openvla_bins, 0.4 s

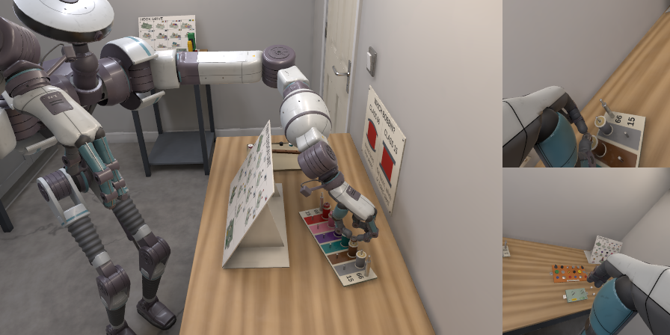R -278 21 693, 5 84 53, 77 31 -56, 119, tips 21 -14 152, 30 130 154, 6 130 155. L 293 199 1116, 9 86 51, -89 -16 43, 3, tips 24 -40 133, 27 -73 136, 9 -55 83. Base. Camera 1643, -4 -85 -53

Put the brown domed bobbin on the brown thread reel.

128 128 128 128 128 128 255 128 128 128 128 128 128 128 128 128 129 134 132 128 128 128 0 128 128 128 128 128 128 128 128 128 128 128 128
